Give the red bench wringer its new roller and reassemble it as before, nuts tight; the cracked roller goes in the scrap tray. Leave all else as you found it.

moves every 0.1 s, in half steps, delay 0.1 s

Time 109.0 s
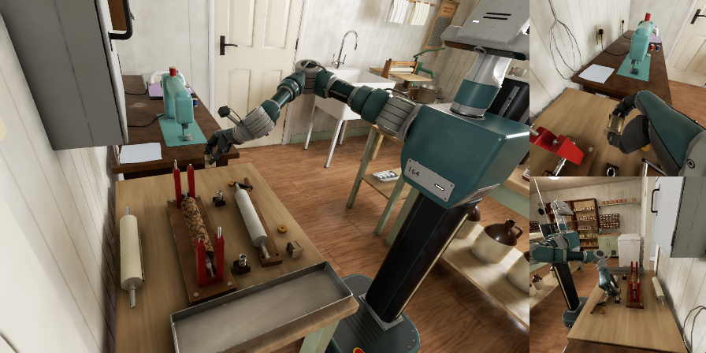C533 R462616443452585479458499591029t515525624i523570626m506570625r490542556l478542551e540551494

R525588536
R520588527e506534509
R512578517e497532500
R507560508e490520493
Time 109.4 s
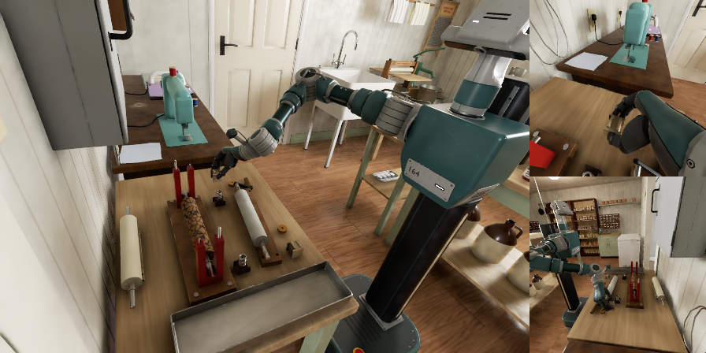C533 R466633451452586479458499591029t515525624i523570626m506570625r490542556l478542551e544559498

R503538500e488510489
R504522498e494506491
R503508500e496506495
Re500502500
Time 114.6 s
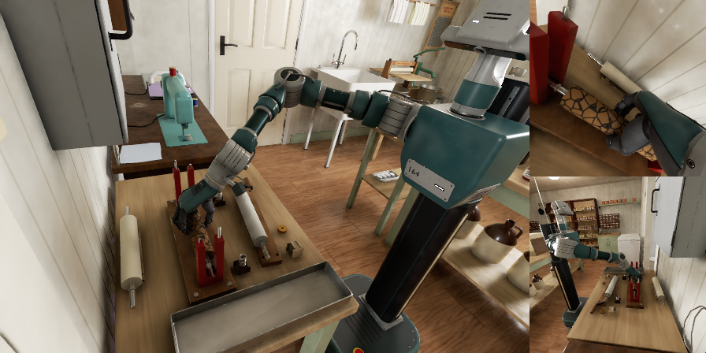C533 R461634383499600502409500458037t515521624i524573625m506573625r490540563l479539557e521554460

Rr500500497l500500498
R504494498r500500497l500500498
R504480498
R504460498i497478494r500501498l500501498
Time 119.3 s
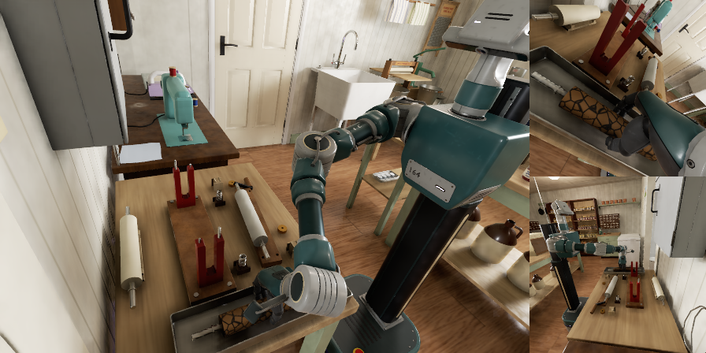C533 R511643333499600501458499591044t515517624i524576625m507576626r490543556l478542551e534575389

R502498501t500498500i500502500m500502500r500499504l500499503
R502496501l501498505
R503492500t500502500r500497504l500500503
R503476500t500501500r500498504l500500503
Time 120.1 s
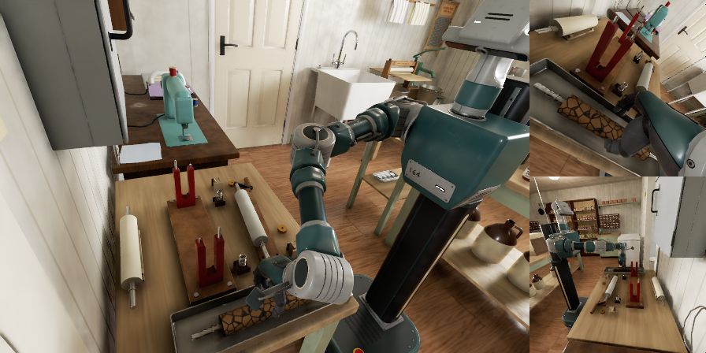C533 R511633334499600500457500590055t515512624i524582625m507583626r490539564l478540558e532570390

R490414507499482504500r500501501
R480404513498476506500l500499501e482426531
R471402518500470507500e485406536
R459408524500466507500e492390544
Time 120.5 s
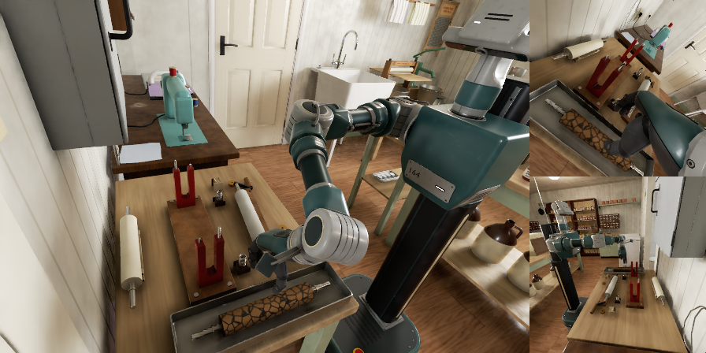C533 R508617335496600499446499584058t515511624i524583625m507584626r490540566l479539559e529558395

R448416529498464509500e494400555
R438424533500462510500e490430563
R430436537500460510500e486454572
R422452541502458511500
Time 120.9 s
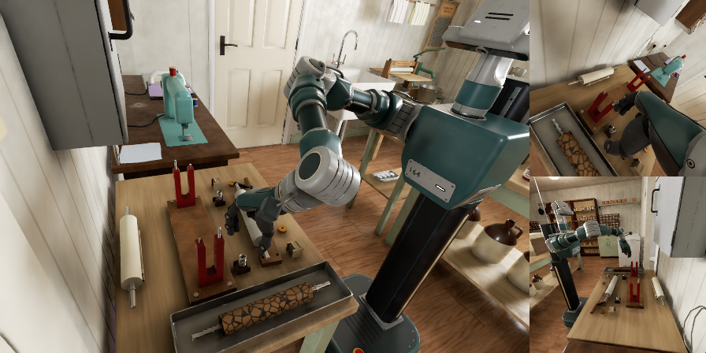C533 R494597342490599497423494564058t515511624i524583625m507584626r490540566l478539560e527537407

R415464544502456511500
R412480544502456511500e482504584
R410494543502456514500e482518581
R410510543504456515500
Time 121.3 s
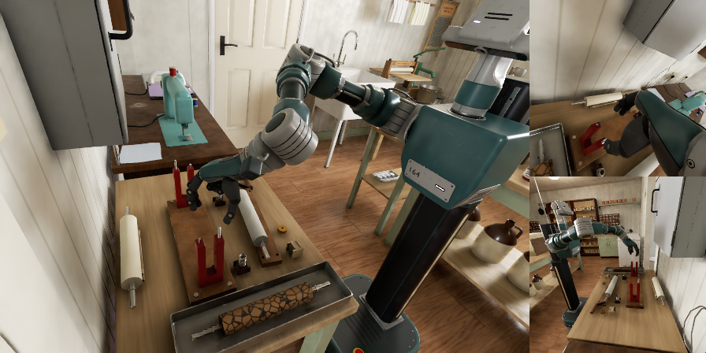C533 R477590351485599494409488539058t515511624i524583625m507584626r490540566l478539560e523533425

R412522541504458515500
R413536540505458514500
R415546536505460514500
R419556534505462514500
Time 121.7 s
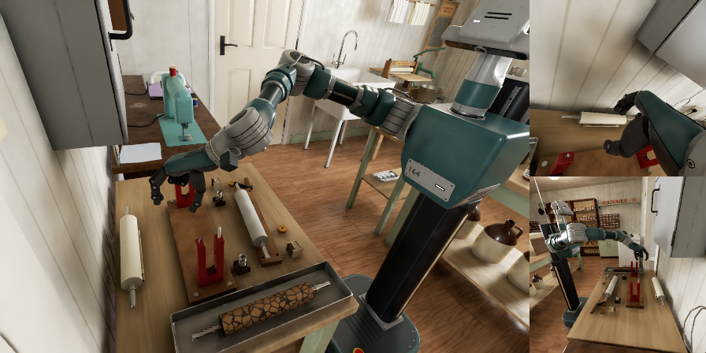C533 R454596362477597492403477502058t515511624i524583625m507584626r490540566l478539560e520539440

R424562531503464512500
R428570526503466512500
R433578522503468512500
R442582517504474511500
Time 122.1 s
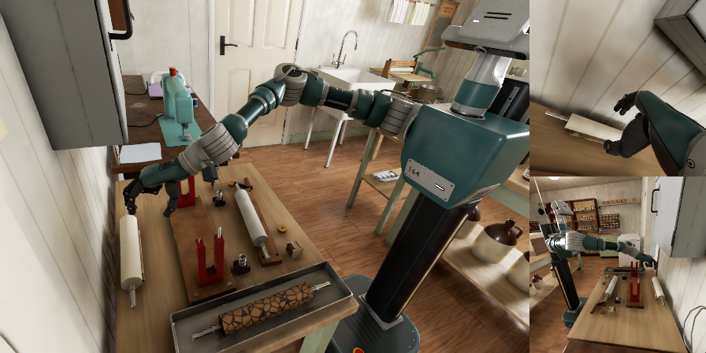C533 R439608368472596490407471478058t515511624i524583625m507584626r490540566l478539560e519549446

R453578510504480508500
R469562502502486507500
R484542498501492506500
R495520496499496502500
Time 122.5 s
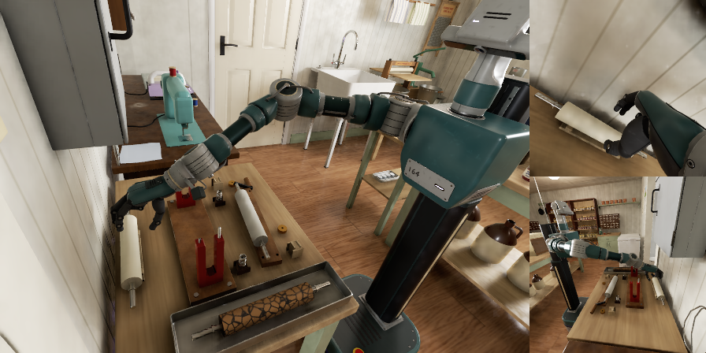C533 R427625371468594489414466461058t515511624i524583625m507584626r490540566l478539560e518559443

R501506498
hold
hold
R503498500
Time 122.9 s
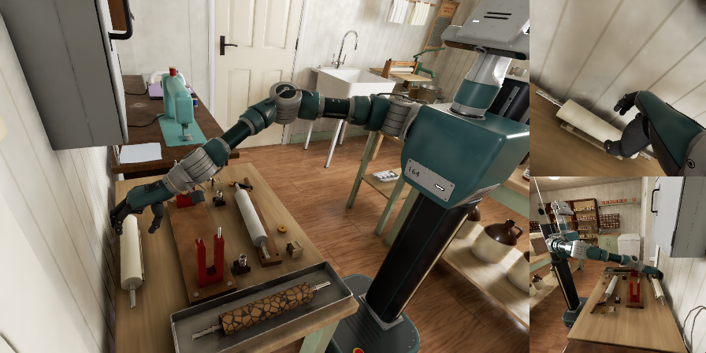C533 R427627370468594488415466460058t515511624i524583625m507584626r490540566l478539560e518561442

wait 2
R495522496
R488546493502502501500
R484560491
R484554491t500503500i500497500m499497500
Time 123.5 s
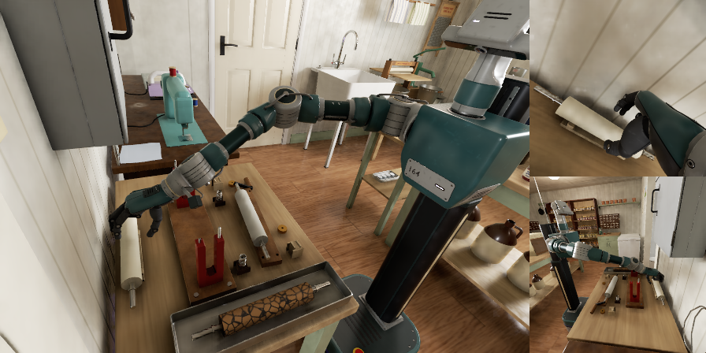C533 R425630370468594488415466460058t515511624i524583625m507584626r490540566l478539560e518565438

R489542494t500505500i500495500m499495500
R495528496i500495500m500495500
R501514498t500504500i500495500m500495500
Rt500504500i500495500m500495500
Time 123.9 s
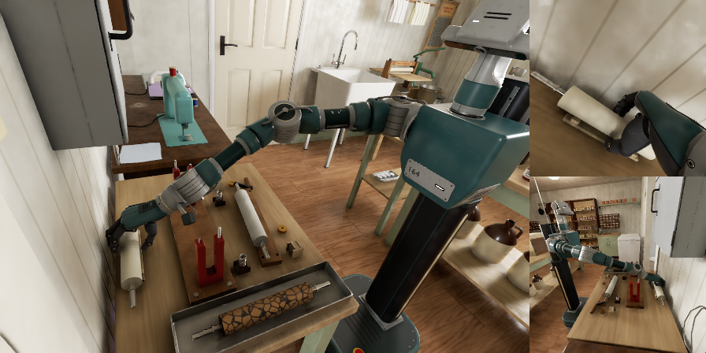C533 R422642368468594489415466460050t515515624i524579625m506579626r490540566l478539560e519572431

Rt499504500i500495500m500495500
R506498499t499504500i500495500m500494500
Rt500504500i499500500m500499500
Rt501506499i499496499m500496499
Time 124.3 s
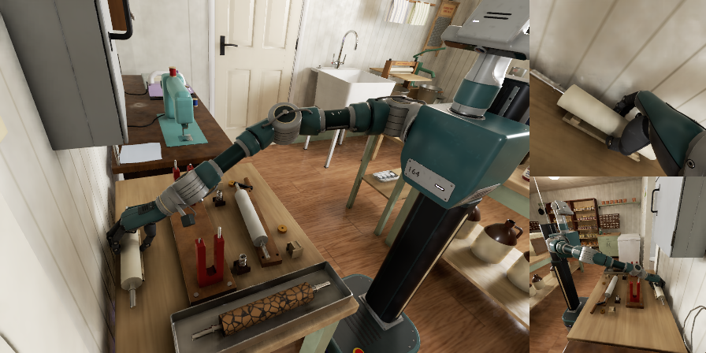C533 R421642368468594489415466461041t515518625i524574626m506574626r490540566l478539560e519573430

Rt502521495i499489497m500489496r500500498l501501498
Rt503534489i498481495m499482493r500500497
Rt504538486i498480494m499480492r500500497l501501497
Ri498479495m499480493r500500497
Rr500500497l500500498
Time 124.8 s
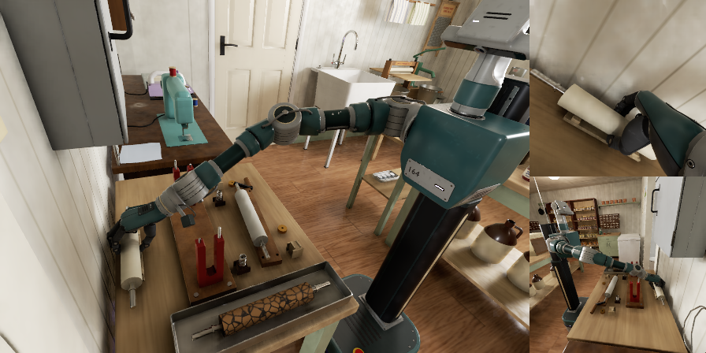C533 R421642368468594489415466460037t515521624i523573625m506573625r490540563l479540557e519573430

Rr500500497l500500498
Rr500500497l500500498
hold
R507496500i498479494r500501497l500501498
hold
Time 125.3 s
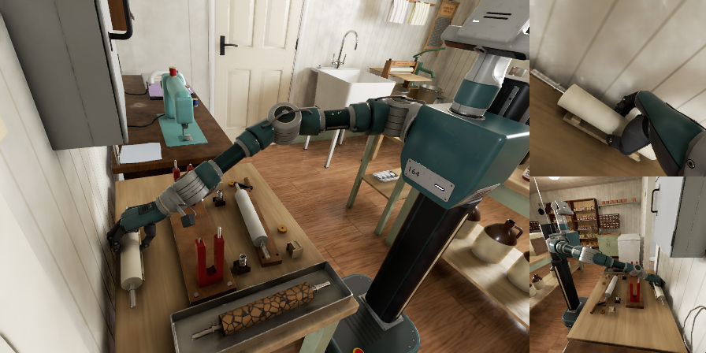C533 R421642368468594489415466460037t515521624i524573625m506573625r490540559l479540554e519573430

hold
R507478500t503537486r499501499l500501498
R510458500
R512436501501500498500
